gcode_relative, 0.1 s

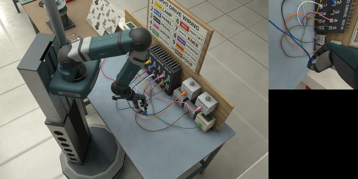R 415 10 971, 48 -52 -71, 53 81 -24, 4, tips 15 32 124, 16 58 125, 7 45 63. Base. Camera 475 -710 2158, -10 59 -80, 99 17 0

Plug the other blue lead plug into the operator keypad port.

G91 G1 X-1.8 Y26.0 Z11.8 A-0.1 B1.3 C3.8 S0.0
